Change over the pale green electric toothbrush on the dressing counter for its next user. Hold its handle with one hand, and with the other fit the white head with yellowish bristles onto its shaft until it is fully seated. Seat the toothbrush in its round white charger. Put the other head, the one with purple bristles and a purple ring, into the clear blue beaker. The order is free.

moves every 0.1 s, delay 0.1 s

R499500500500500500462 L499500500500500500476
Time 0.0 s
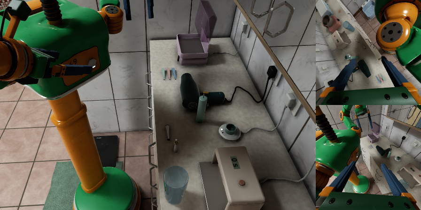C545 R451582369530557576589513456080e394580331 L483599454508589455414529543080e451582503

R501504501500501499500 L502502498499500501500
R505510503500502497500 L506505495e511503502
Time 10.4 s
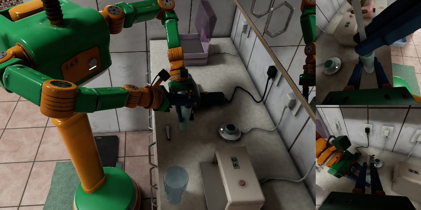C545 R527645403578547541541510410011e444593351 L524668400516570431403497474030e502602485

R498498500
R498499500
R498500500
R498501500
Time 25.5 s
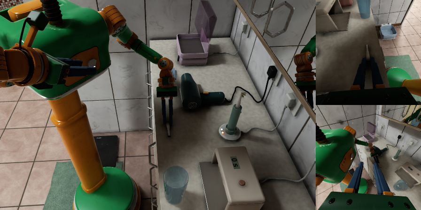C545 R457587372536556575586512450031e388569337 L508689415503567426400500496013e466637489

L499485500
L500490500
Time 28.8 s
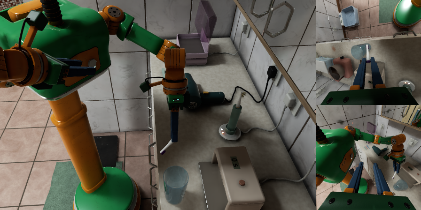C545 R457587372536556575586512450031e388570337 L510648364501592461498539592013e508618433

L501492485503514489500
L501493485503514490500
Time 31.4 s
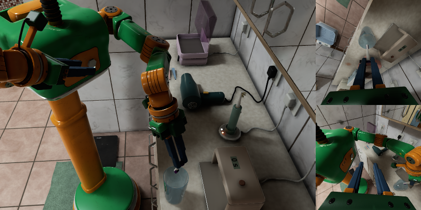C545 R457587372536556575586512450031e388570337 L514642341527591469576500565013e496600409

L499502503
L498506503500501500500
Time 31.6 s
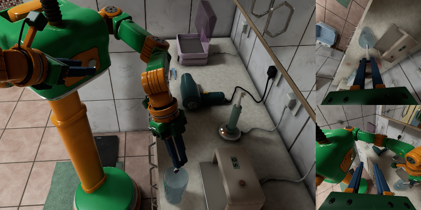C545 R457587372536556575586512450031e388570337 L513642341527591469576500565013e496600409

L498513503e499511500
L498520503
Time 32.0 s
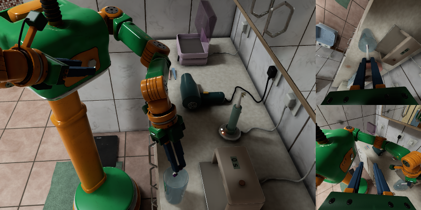C545 R457587372536556575586512450031e388570337 L513650341527591469576500565013e496605410

L499533502
L499533502
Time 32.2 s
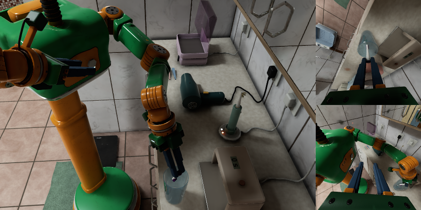C545 R457587372536556575586512450031e388570337 L513657341527591469576500565013e496608411

L499532502
L499529502
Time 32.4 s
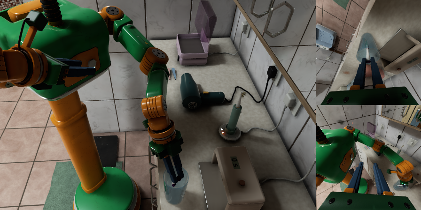C545 R457587372536556575586512450031e388570337 L513665341527591469576500565013e495612411

L499523502
L499517502
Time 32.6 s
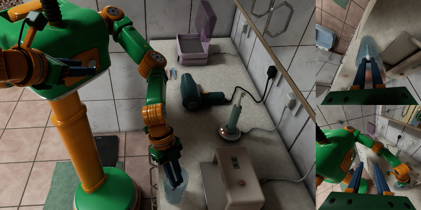C545 R457587372536556575586512450031e388570337 L513672341527591469576500565013e493616411

L500511503
L500505503500500500510
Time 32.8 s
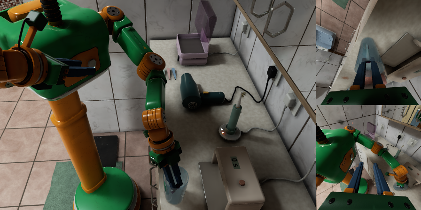C545 R457587372536556575586512450031e388570337 L513675341527591469576500565013e493616411

L500501502500500500506
hold
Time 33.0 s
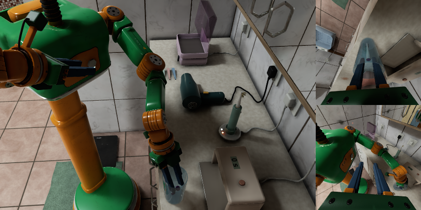C545 R457587372536556575586512450031e388570337 L513675341527591469576500565023e493617411

hold
hold
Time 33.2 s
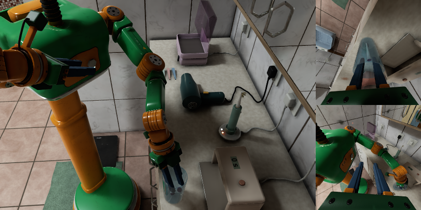C545 R457587372536556575586512450031e388570337 L513675341527591469576500565023e492617411

L499500502
hold
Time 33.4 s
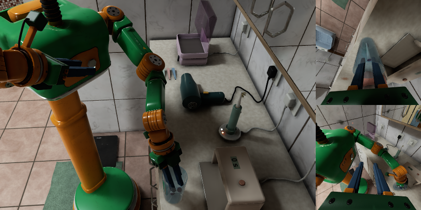C545 R457587372536556575586512450031e388570337 L513675341527591469576500565019e492617411

hold
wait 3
L500494502
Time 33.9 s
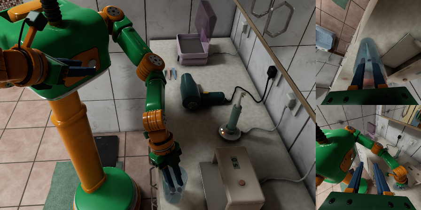C545 R457587372536556575586512450031e388570337 L513676341527591469576500565019e492617411

L500488502
L500480502
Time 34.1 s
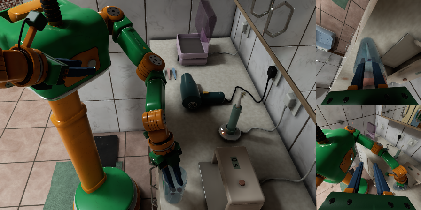C545 R457587372536556575586512450031e388570337 L513675341527591469576500565019e493617411

L500473503
L499470504
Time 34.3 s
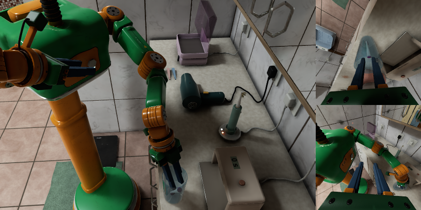C545 R457587372536556575586512450031e388570337 L513670341527591469576500565019e494615411

L497470507e506492503
L494474514
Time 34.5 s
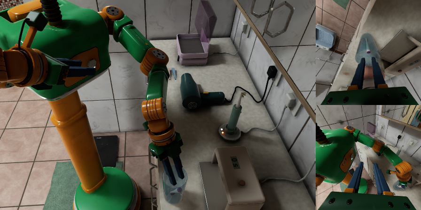C545 R457587372536556575586512450031e388570337 L513664342527591469576500565019e496612412

L492478520
L490482524500500501500
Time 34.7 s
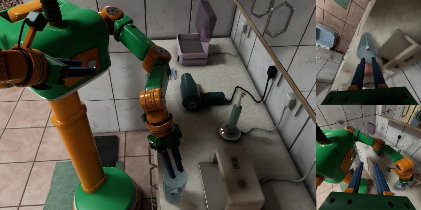C545 R457587372536556575586512450031e388570337 L511658344527591469576500564019e498611414

L489485525
L491489521
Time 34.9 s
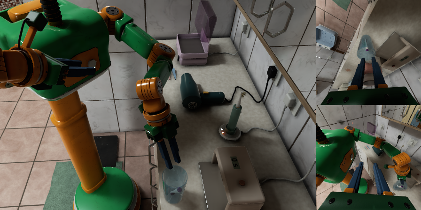C545 R457587372536556575586512450031e388570337 L509653349526591468577500564019e501611417

L494494514501500500523
L497498507
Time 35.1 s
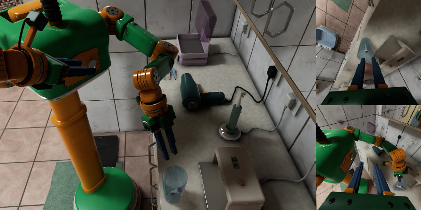C545 R457587372536556575586512450031e388570337 L507651354526591468577500564019e503611420

hold
hold
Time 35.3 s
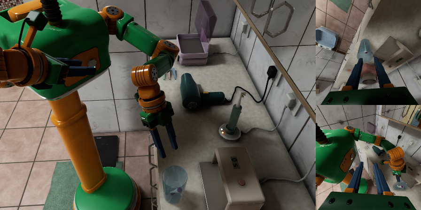C545 R457587372536556575586512450031e388570337 L507650355526591468577500564042e504611421

hold
hold
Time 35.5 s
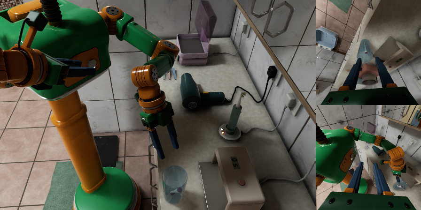C545 R457587372536556575586512450031e388570337 L507650355526591469577500564042e504611421

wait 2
L499499501
hold
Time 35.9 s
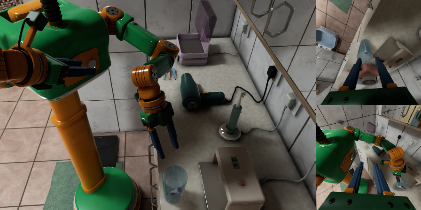C545 R457587372536556575586512450031e388570337 L507650355526591469577500564042e504611421

hold
hold
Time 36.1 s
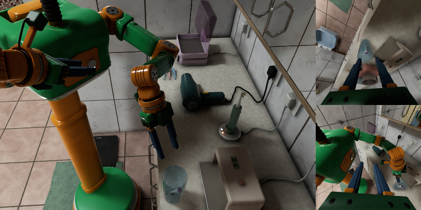C545 R457587372536556575586512450031e388570337 L506650355526591469577500564042e504611421

hold
hold
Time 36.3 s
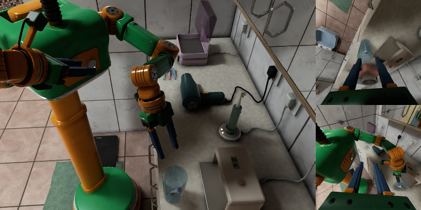C545 R457587372536556575586512450031e388570337 L506650355526591469577500564042e504611421

hold
hold
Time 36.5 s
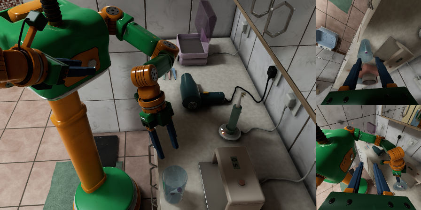C545 R457587372536556575586512450031e388570337 L506650355526591469577500564042e504611421

hold
hold
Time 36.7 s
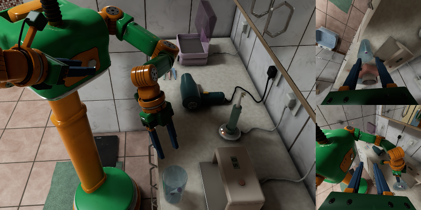C545 R457587372536556575586512450031e388570337 L506650355526591469577500564042e504611421

done
